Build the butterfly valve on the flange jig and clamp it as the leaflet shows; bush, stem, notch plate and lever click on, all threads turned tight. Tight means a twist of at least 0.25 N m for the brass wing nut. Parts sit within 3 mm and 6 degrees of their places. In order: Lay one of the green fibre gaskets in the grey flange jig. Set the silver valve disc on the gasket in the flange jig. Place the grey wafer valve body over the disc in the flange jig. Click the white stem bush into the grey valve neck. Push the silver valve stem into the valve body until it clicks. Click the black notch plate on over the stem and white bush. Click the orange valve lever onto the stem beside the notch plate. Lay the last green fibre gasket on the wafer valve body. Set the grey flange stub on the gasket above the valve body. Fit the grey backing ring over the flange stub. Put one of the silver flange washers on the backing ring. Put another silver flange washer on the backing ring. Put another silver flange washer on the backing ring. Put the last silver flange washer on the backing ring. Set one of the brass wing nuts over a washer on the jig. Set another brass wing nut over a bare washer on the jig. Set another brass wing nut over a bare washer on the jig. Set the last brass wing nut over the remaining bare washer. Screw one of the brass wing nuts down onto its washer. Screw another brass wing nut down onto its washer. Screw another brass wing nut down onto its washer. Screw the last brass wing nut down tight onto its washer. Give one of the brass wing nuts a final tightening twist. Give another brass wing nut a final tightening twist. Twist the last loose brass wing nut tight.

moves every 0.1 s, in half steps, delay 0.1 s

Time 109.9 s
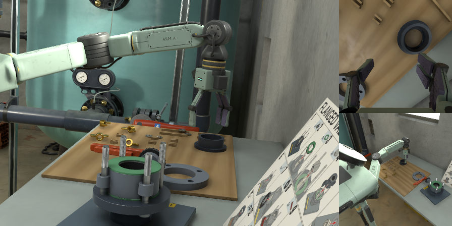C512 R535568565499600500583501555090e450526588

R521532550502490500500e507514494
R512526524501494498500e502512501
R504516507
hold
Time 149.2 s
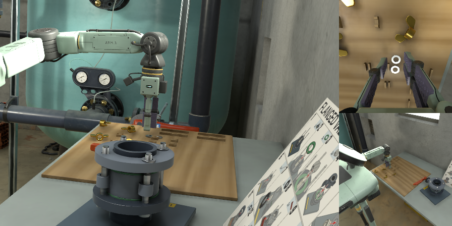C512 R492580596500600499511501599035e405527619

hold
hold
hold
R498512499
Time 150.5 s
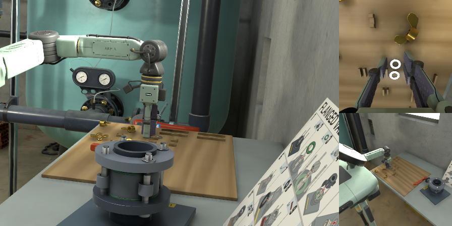C512 R492585596500600500511500599035e405529619

R500500498500500500500
hold
hold
hold
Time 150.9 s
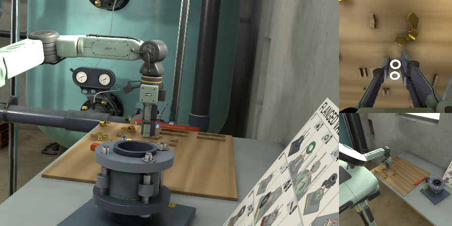C512 R492585596500600500511500599023e405529619

R500500500500500500495
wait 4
R500482494500498500500
R498464482
R496456452500494500500
R493456421500492500500e515470488
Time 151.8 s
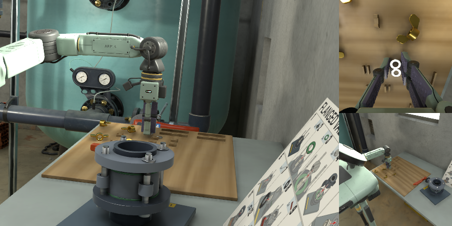C512 R492582594500600500510500599023e405528619

R491452399500490500500e526456479
R490446387500488500500e533456475
R490444379498486500500e540456469
R490446379498486500500e543458466
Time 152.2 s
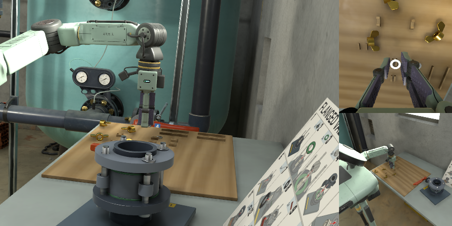C512 R490570571501600501502499600023e412517613

R490448379498486500500e548458461
R490448377498488500500e559480463
R490452379498488500500e565486457
R490458379498486500500e565478447
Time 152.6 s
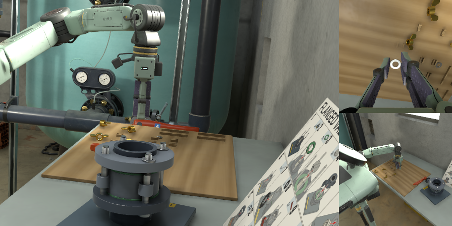C512 R488560548501600500493500600023e421512607

R489460373500486502500e574486440
R489464373500486500500
R488468371498486500500e576494425
R489472373498486500500e570492418
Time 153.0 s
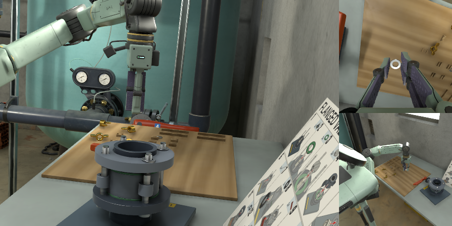C512 R485551521500600501483499599023e436508594

R491480372498486500500e566494411
R490484371500486498500e566500403
R489490367500486498500e557496397
R489494367498486499500e545490392
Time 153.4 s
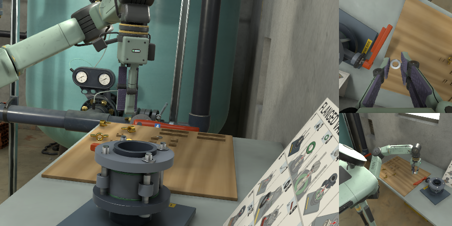C512 R483546494500600501473499596023e450507575

R487496367498484500500e545508385
R490498369498484499500
R490502371500486498500
R488500371500486498500
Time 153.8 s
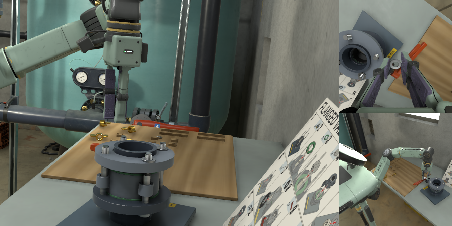C512 R480545462500600501461499592023e461507543

R490500387498488499500
R495502413498490499500e497496422
R497510447e497498453
R499516473
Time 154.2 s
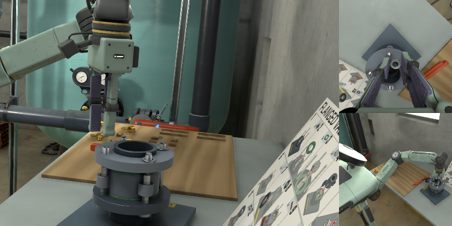C512 R478545441500600501454499589023e461506527

R502514493
R502506500
hold
hold
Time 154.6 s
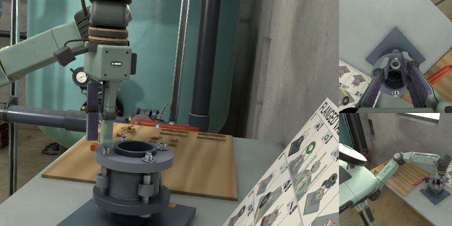C512 R478548438500600500453500588023e461507524

R502510501
R503518503
R500524502
R500522502500498500500
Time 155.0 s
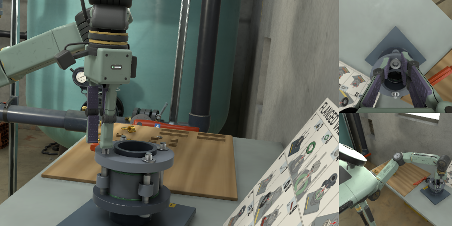C512 R478550438500600500453500588023e462508525

R500514500
hold
hold
R500500500500500500510
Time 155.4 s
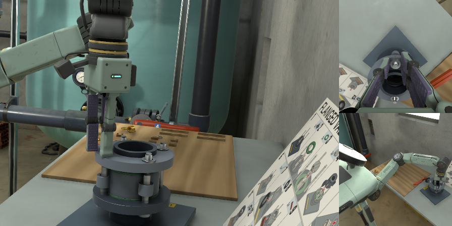C512 R478553438500600500452500588023e462509525

R500500500500500500507
hold
hold
hold
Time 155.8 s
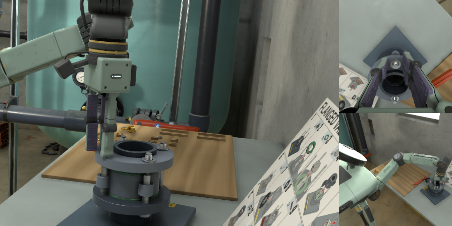C512 R478553438500600500452500588030e462509525

hold
R501478504500502500500
R502456510500504500505
R504452532500512500500e491478523
R509464560500524500500e495484553
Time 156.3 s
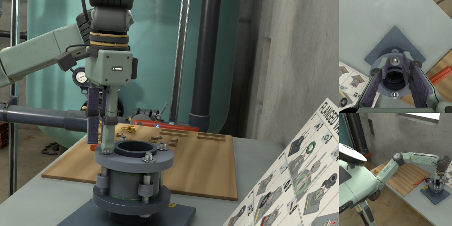C512 R478548439500600500454500589031e462508526

R514480596500538500500e501498586
R517492617500546502500e502512605
R521500631500552502500e496522616
R520502635500554502500e492530615
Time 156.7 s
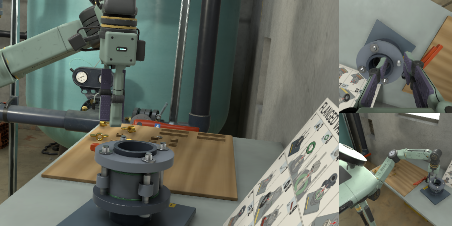C512 R481543457500600500477500597035e461507542

R520502635502554500500e485534613
R520504635502554500500e475528607
R519508633502554501500e459514607
R519512633502554501500e452512603
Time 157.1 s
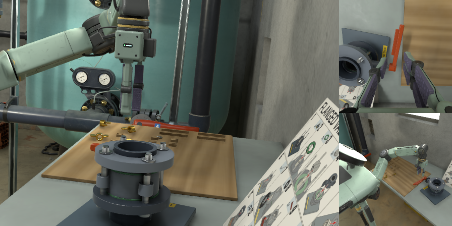C512 R485543486501600499516500599035e458513567

R519518633502554501500e444510597
R521524633500552502500e435506593
R520528629500552500500e434508583
R519532631502552500500e430506575
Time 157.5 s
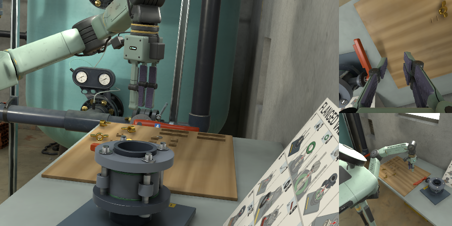C512 R489547514500600499553501585035e446515588

R518538629502552500500e435518568
R519542625502552500500e436514557
R519546625502552500500e441522552
R519548623502550500500e445520545
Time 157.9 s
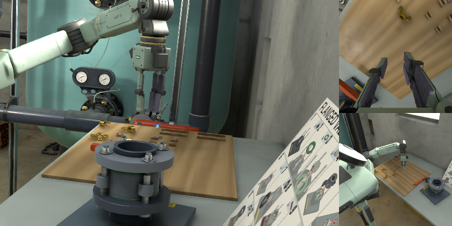C512 R493555542500600499581500559035e431519603

R518552619500548500500e448518538
R518552619502548500500e455530534
R518552619502548500500e466542529
R517552617502548500500e471546526
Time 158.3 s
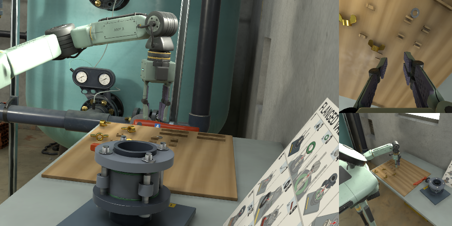C512 R497566568500600500597500526035e421524612

R517548609502544500500e478536518
R515542591502538500500e483530513
R508534556502524500500e488524509
R504528526500512498500e495516505
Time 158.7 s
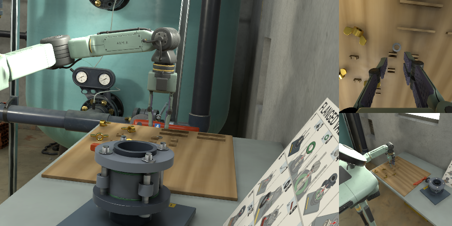C512 R501576591500600500600500495035e416532616

R502516508e499508502
R500506502502502500500
hold
hold
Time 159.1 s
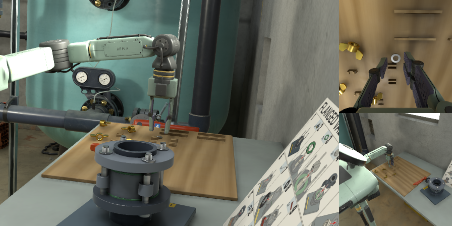C512 R501580595500600500599500489035e415535617

hold
R502512500
R501526498
R501528498
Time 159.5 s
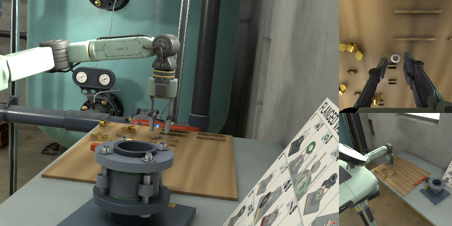C512 R501581595500600500599500489035e415535617

R500520500
R500510500
R500504500
hold
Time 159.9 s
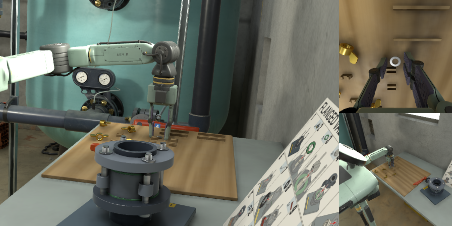C512 R501585595500600500599500489035e415538617

R500502500500498500484
hold
hold
hold
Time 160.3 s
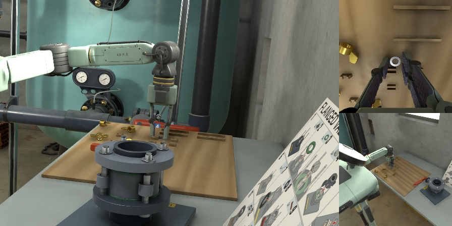C512 R501585595500600500599500489023e415538617

hold
hold
R500502500500500500496
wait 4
R500482498
R498462492
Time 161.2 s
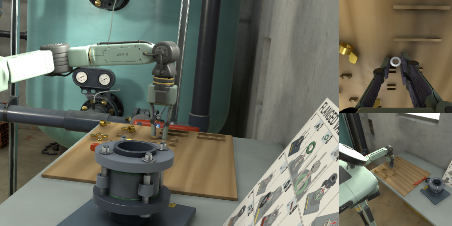C512 R501585595500600500599500489022e415538617

R497458470500496500500e503476495
R494468444500490500500e512474491
R491472414500484500500e519474487
R488472387498480500500e529476482
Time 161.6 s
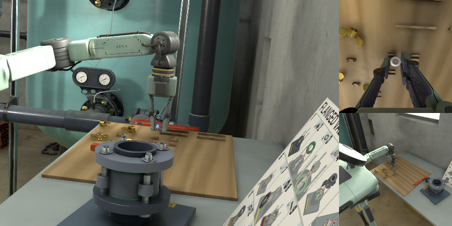C512 R500577586500600501600500495022e416533616

R486470378498478500500e534476479
R485468376498478500500e541474473
R485468376498478500500e545468466
R486468371498476500500e551464458
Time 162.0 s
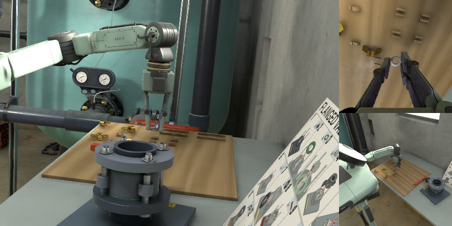C512 R497571560500600500599500511022e423528612

R487470373500476500500e554466453
R485468374500478500500e555464447
R485470376498478500500e553462441
R485468376498478500500e554462435
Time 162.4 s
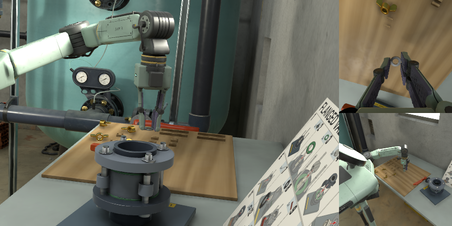C512 R494563529500600501596499529022e437517598

R485468376498476500500e552462427
R485470376498476500500e548462422
R487470373498478500500e553474415
R486468371498478500500e558492409
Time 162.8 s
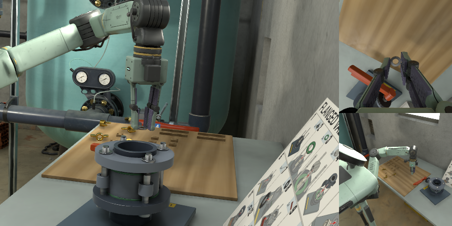C512 R491557506500600500590500544022e445511586

R485470376500478500500
R486470378500476498500
R485468376500476498500e540498395
R487470384498480499500
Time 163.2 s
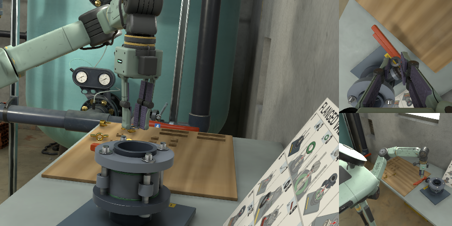C512 R487549475500600501580499560022e458508558

R490478402498482500500
R491482422500486500500
R494498452500492498500
R499512478498496499500
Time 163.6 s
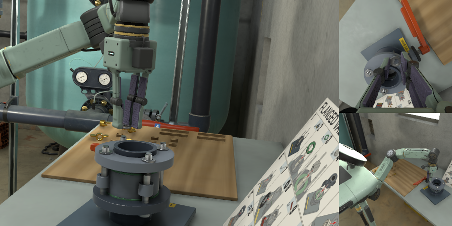C512 R485546459500600501574500567022e461507544

R500512492
hold
R500500500500500500500
hold
hold
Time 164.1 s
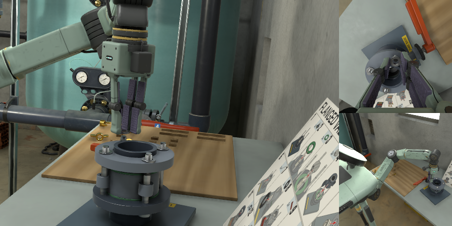C512 R485548457500600500573500568022e462508542

R500510502e499498502
R500518502e500502506
R500522500e503506505
R500522500
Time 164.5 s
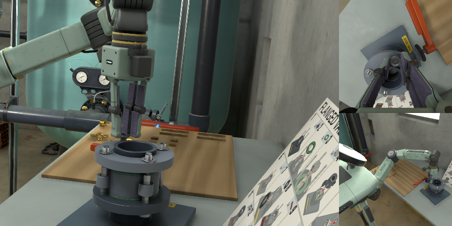C512 R485550458500600500573500568022e461508543

R500514500
hold
R500500500
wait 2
R500500500500500500510
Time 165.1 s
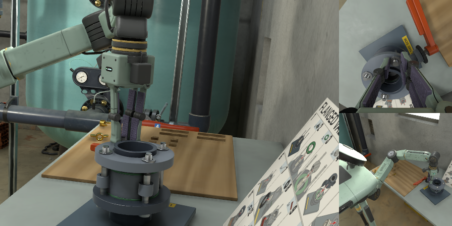C512 R485553458500600500573500568022e462509543

R500500500500500500508
hold
hold
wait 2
R500484502
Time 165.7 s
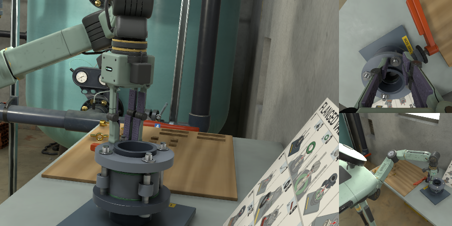C512 R485553458500600500573500568030e462509543

R498472509500502500535
R493478531500504500500
R487500557498508500500
R481516587496512499500e483508595
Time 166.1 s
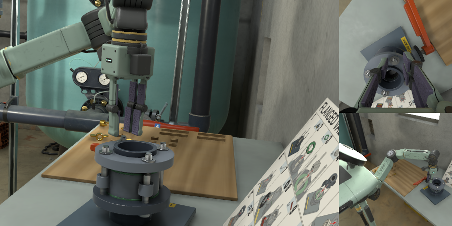C512 R484549460500600500574500567035e461508545

R475522607496514499500e473514614
R472526618498514499500e465526622
R473528622498516500500e459536622
R473528622498516500500e449542618
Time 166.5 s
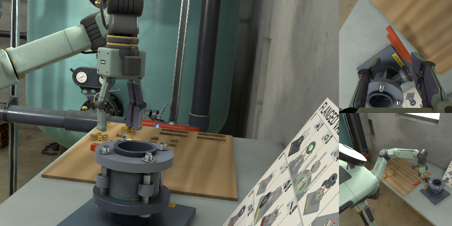C512 R479553482502600497580501560065e456512569

R472528627498516500500e439548618
R472528625498516500500e431552610
R473526622498516500500e412532603
R473528622498516499500e396524596
